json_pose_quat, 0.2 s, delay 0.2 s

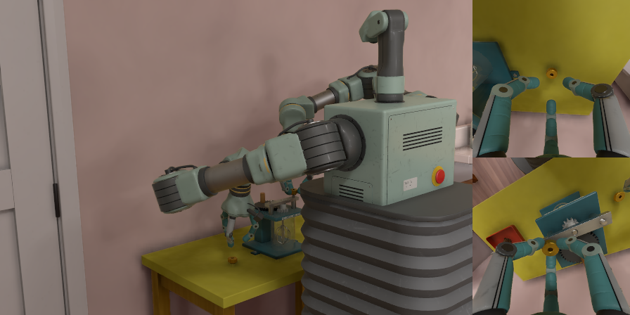R 475 -128 188, 0 0 -100, 82 57 0, 22, tips 0 -21 145, 16 9 146, -16 9 145. L 481 102 85, 25 -6 -97, -47 86 -18, 44, tips 0 30 147, 26 -15 146, -25 -15 147. Base. Camera -829 1146 661, 76 -62 -20, -63 -77 -3
{"right": {"position": [0.475, -0.128, 0.188], "rotation": [0.000, -0.465, -0.885, 0.001], "gripper": 0.022, "thumb": [0.000, -0.021, 0.145], "index": [0.016, 0.009, 0.146], "middle": [-0.016, 0.009, 0.145]}, "left": {"position": [0.481, 0.102, 0.085], "rotation": [0.116, -0.254, 0.958, -0.063], "gripper": 0.044, "thumb": [0.000, 0.030, 0.147], "index": [0.026, -0.015, 0.146], "middle": [-0.025, -0.015, 0.147]}, "base": [0.000, 0.000, 0.000]}

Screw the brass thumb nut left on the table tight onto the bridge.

{"right": {"position": [0.475, -0.128, 0.180], "gripper": 0.008, "thumb": [0.000, -0.015, 0.143], "index": [0.008, 0.005, 0.142], "middle": [-0.009, 0.005, 0.142]}, "left": {"middle": [-0.026, -0.015, 0.146]}}
